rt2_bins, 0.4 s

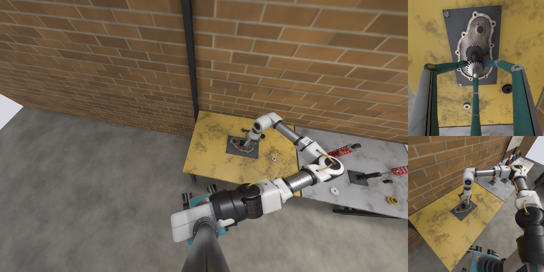R 391 -469 90, 1 0 -100, 48 -87 1, 46, tips 0 -30 199, 25 14 199, -26 14 199. Base. Camera 70 -28 1071, 43 -11 -90, -27 -96 -1

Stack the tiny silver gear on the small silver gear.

0 127 127 146 128 128 128 184 128 128 129 129 129 128 127 129 128 128 128 128
